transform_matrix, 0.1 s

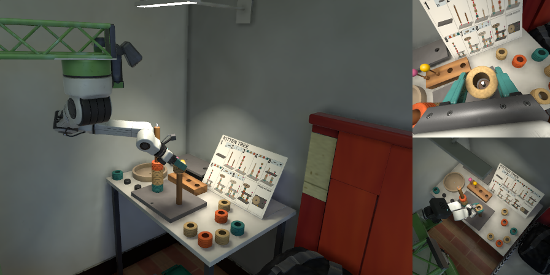R 726 257 958, 76 7 -64, 9 -100 0, 59. Base. Camera 283 -1019 1541, 39 87 -31, 92 -40 4
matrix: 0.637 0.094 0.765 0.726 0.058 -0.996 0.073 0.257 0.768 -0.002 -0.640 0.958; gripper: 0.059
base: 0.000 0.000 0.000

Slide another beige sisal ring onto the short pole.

matrix: 0.637 0.094 0.765 0.727 0.058 -0.996 0.073 0.257 0.769 -0.002 -0.640 0.955; gripper: 0.053
